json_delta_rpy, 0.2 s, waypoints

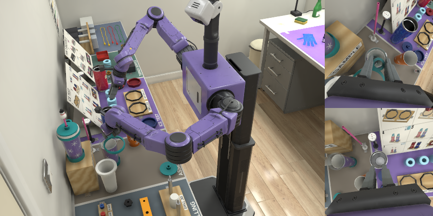R 488 -246 1065, 42 -1 -91, 0 -100 1, 20. L 547 -9 1021, 21 -52 -83, -89 -46 6, 33. Base. Camera 547 1139 2019, -18 -77 -62, -96 27 -6

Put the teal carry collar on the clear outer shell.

{"right": {"position": {"x": -0.3, "y": 0.4, "z": 0.2}}, "left": {"position": {"x": 8.3, "y": -5.6, "z": -7.9}, "rotation": {"roll": -0.5, "pitch": -0.5, "yaw": 0.7}, "grip": 0.25}, "base": {"forward": 0.1, "left": 0.0, "turn_left": 0.0}}
